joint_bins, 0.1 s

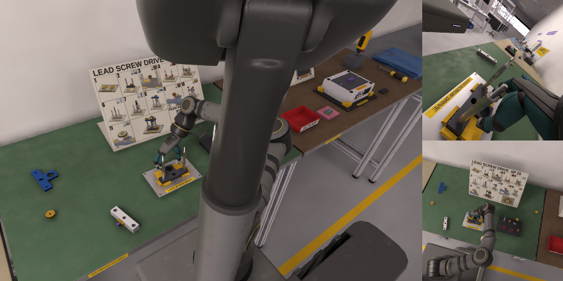R joints 71 75 75 91 -35 73 -82, 442 -70 42, -12 0 -99, 2 100 0, 45, tips 13 10 104, 18 68 105, 3 68 106. Torso joints 568. Base. Camera -170 282 788, 57 -49 -66, -59 -80 9

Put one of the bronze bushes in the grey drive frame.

137 121 133 125 133 130 134 146 128 128 128 128 128 128 128 128 128 128 128 128 128
